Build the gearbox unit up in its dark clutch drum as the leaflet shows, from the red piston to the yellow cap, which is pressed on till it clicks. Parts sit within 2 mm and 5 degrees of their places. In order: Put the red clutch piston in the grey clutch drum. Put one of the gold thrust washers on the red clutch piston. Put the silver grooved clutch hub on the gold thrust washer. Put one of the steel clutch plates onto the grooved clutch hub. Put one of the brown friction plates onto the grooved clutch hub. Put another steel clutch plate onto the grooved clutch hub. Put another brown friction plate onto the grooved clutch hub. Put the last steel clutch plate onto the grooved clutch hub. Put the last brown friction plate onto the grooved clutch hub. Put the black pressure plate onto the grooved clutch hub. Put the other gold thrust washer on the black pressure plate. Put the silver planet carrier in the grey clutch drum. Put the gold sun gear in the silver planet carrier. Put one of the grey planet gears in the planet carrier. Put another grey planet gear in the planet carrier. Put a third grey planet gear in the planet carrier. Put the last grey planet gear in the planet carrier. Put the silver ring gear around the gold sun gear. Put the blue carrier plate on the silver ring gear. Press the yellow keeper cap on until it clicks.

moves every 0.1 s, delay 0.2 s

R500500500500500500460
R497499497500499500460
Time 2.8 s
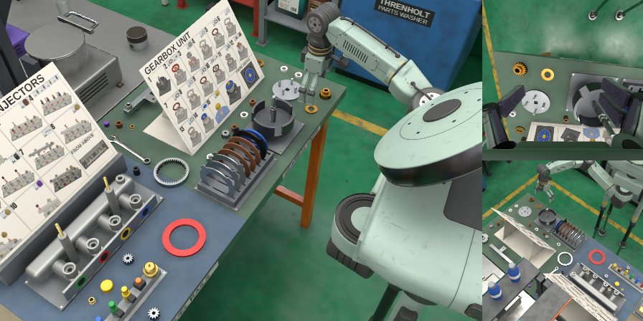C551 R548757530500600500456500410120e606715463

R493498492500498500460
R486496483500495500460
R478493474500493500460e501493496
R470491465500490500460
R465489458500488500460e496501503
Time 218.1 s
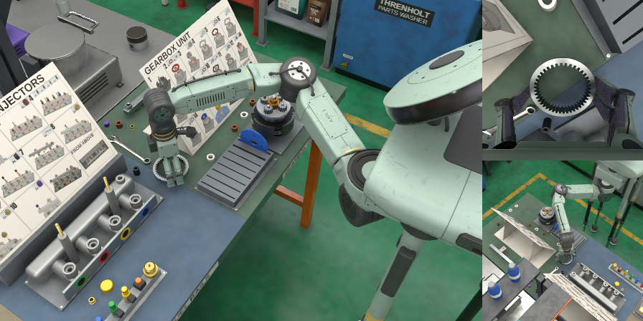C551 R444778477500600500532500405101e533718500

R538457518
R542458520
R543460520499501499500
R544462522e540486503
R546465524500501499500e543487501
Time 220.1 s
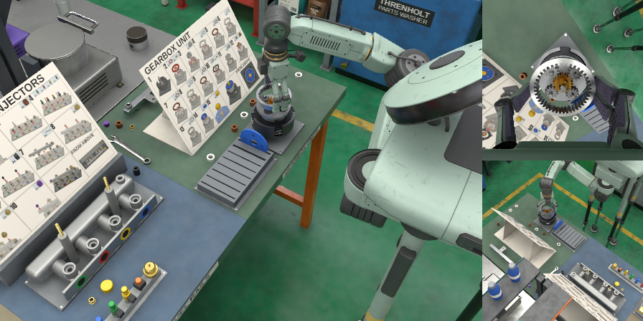C551 R518753519500600500529500404101e603718503

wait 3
R500500500
R501502500500501500500
R501503500
R500503500
R500504500
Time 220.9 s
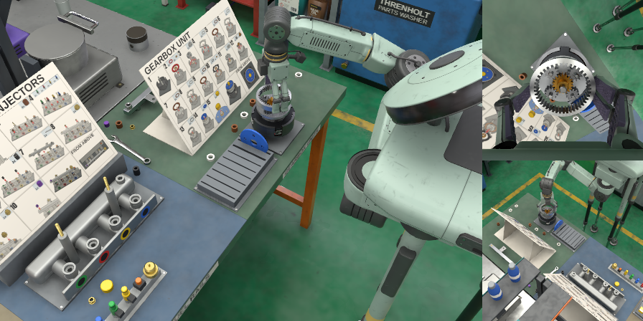C551 R518754519500600500528500404101e603718503

R500504500
R500504500
R500504500
R500504500
R500504500
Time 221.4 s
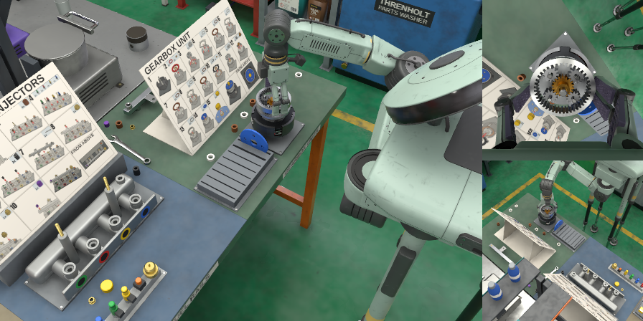C551 R518756519500600500528500404101e603720503

R501504500
R501503500
R500503500
R500503499
R500502499
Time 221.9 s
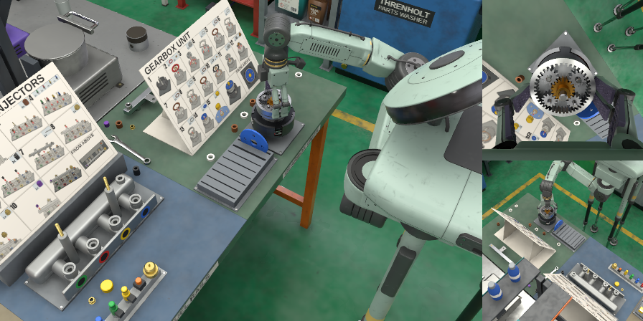C551 R518759519500600500528500404101e604721504

R500500500
hold
hold
R500501500500500500510
R500501500500500500508
hold
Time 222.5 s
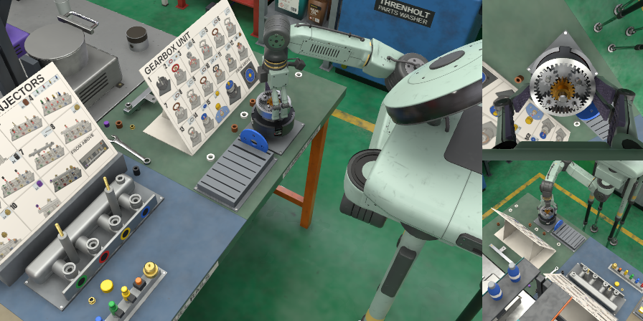C551 R518760519500600500528500404102e604722504

hold
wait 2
R500493500e500494498
R500484500e498489497
R499473500500499500500e494485497
R498467500501497499460e490483497
